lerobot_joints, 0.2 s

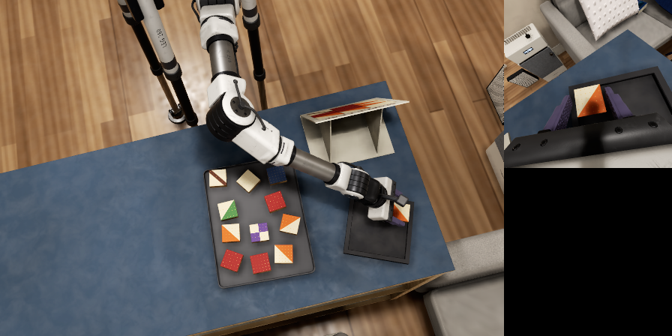R joints 33 100 -126 83 -68 16 -7, 910 106 34, 47 46 -76, 69 -72 -1, 61. Torso joints 675. Base. Camera 1032 -360 1433, -32 14 -94, 58 81 -7
{"j1.pos": 33.3, "j2.pos": 99.5, "j3.pos": -125.9, "j4.pos": 83.0, "j5.pos": -67.8, "j6.pos": 15.7, "j7.pos": -7.0, "grip.pos": 55, "t1.pos": 674.7, "forward.pos": 0.0, "left.pos": 0.0, "turn_left.pos": 0.0}

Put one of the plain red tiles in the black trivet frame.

{"j1.pos": 33.3, "j2.pos": 99.5, "j3.pos": -125.9, "j4.pos": 83.1, "j5.pos": -67.8, "j6.pos": 15.6, "j7.pos": -6.9, "grip.pos": 55, "t1.pos": 674.7, "forward.pos": 0.0, "left.pos": 0.0, "turn_left.pos": 0.0}
